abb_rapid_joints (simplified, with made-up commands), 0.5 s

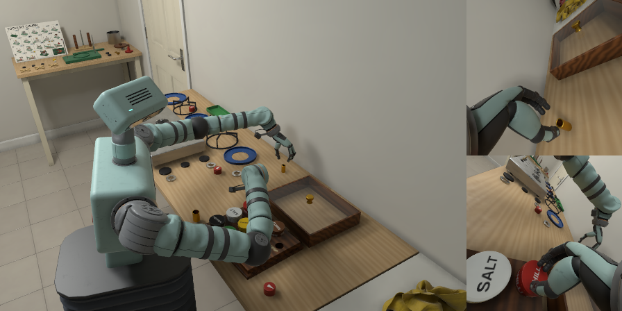R joints 69 18 -58 92 83 -76 25, 438 122 70, 0 0 -100, 26 97 0, 26, tips 12 19 104, 20 58 105, 5 58 105. L joints 64 51 -39 43 112 -73 -24, 660 373 72, 0 0 -100, -79 61 0, 32, tips 13 -17 105, 20 -62 105, 5 -62 105. Torso joints 255. Base. Camera 118 -1016 969, 19 84 -51, 97 -25 -4
T_ROB_R: MoveAbsJ [68.6,18.4,-57.9,91.9,82.9,-76.2,24.7], v10, fine, tool0;
T_ROB_R: g_MoveTo 26.1;
T_ROB_R: Set_thumb [12.3,19.4,104.2];
T_ROB_R: Set_index [20.4,57.9,105.3];
T_ROB_R: Set_middle [5.0,58.1,105.1];
T_ROB_L: MoveAbsJ [64.5,50.9,-38.7,43.0,111.7,-73.5,-23.9], v10, fine, tool0;
T_ROB_L: g_MoveTo 31.9;
T_ROB_L: Set_thumb [12.7,-17.3,104.6];
T_ROB_L: Set_index [20.0,-61.8,105.2];
T_ROB_L: Set_middle [5.1,-61.9,105.0];
Set_torso [254.8];
Set_base [0.0,0.0,0.0];

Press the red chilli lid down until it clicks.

T_ROB_R: MoveAbsJ [68.2,18.3,-57.2,92.3,82.9,-77.4,25.1], v10, fine, tool0;
T_ROB_R: g_MoveTo 25.8;
T_ROB_R: Set_thumb [12.6,20.5,104.5];
T_ROB_R: Set_index [20.5,58.6,105.5];
T_ROB_R: Set_middle [5.1,58.9,105.6];
T_ROB_L: MoveAbsJ [64.8,50.7,-38.6,42.4,111.8,-73.7,-24.1], v10, fine, tool0;
T_ROB_L: g_MoveTo 31.8;
T_ROB_L: Set_thumb [12.6,-17.4,104.7];
T_ROB_L: Set_index [20.0,-61.3,105.3];
T_ROB_L: Set_middle [5.0,-61.4,105.0];
Set_torso [253.4];
Set_base [0.0,0.1,0.0];
